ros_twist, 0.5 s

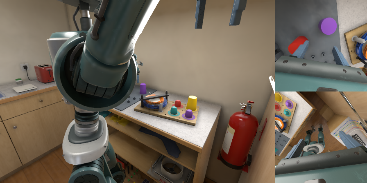R 360 -209 1374, 0 0 -100, 0 -100 0, 110. L 360 600 979, 11 -3 -99, 14 -99 5, 76. Base. Camera 53 -538 1341, 25 89 -37, 96 -28 -2

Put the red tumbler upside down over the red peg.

right_twist: {linear: {x: 0.000, y: 0.000, z: 0.000}, angular: {x: 0.00, y: 0.00, z: 0.00}}
right_gripper: {position: 0.110}
left_twist: {linear: {x: -0.096, y: 0.137, z: -0.021}, angular: {x: 0.03, y: 0.18, z: 0.23}}
left_gripper: {position: 0.076}
cmd_vel: {linear: {x: 0.000, y: 0.000}, angular: {z: 0.000}}
